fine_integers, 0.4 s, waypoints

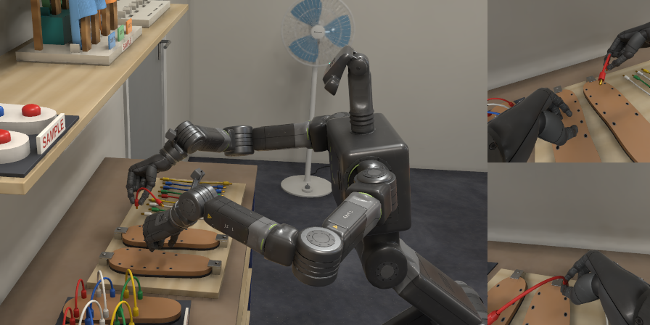R 649 19 116, 17 56 -81, 96 -28 1, 1, tips 15 35 125, 16 58 125, 7 44 64, -10 42 57, -22 41 52. L 568 205 86, -7 -46 -88, -99 15 0, 10, tips 15 -29 125, 15 -64 126, 6 -44 75, -10 -41 66, -22 -39 59. Base. Camera 469 1746 911, -6 -93 -37, -100 5 3
64947,1926,11569,-21493,-16102,-7046,80,1520,3520,12453,1609,5761,12542,671,4438,6409,-968,4250,5713,-2162,4103,5206,56775,20466,8594,17827,-20776,4403,954,1492,-2927,12457,1538,-6404,12571,624,-4358,7479,-986,-4061,6571,-2153,-3907,5943,0,0,0

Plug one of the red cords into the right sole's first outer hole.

64164,2030,7388,-21446,-16000,-6966,17,1666,4344,12223,1726,4978,12279,663,4434,6391,-976,4271,5701,-2132,4107,5209,56777,20469,8599,17830,-20778,4411,975,1497,-2915,12460,1525,-6442,12586,616,-4290,7409,-1018,-4091,6586,-2117,-3950,5954,2,5,2
